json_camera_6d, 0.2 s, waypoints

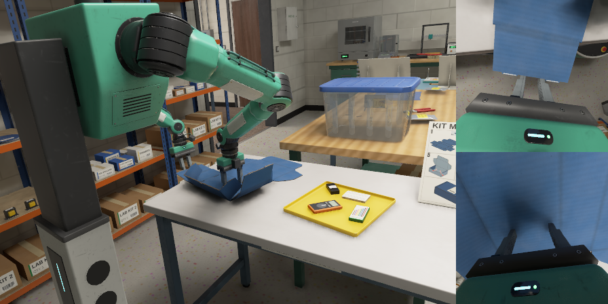R 20 129 1442, 9 94 31, 76 -27 58, 70. L -194 83 1667, 25 96 13, -76 27 -58, 26. Base. Camera 590, -9 -94 -31
{"right": {"position": [0.020, 0.129, 1.442], "rotation": [-0.637, -0.186, 0.748, 0.765, -0.271, 0.584], "gripper": 0.070}, "left": {"position": [-0.194, 0.083, 1.667], "rotation": [0.596, -0.048, -0.801, -0.764, 0.272, -0.585], "gripper": 0.026}, "base": [0.000, 0.000, 0.000]}

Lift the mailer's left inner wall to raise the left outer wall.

{"right": {"position": [0.021, 0.136, 1.444], "rotation": [-0.638, -0.187, 0.747, 0.764, -0.277, 0.583], "gripper": 0.070}, "left": {"position": [-0.189, 0.058, 1.649], "rotation": [0.619, 0.060, -0.783, -0.764, 0.274, -0.584], "gripper": 0.026}, "base": [0.000, 0.000, 0.000]}
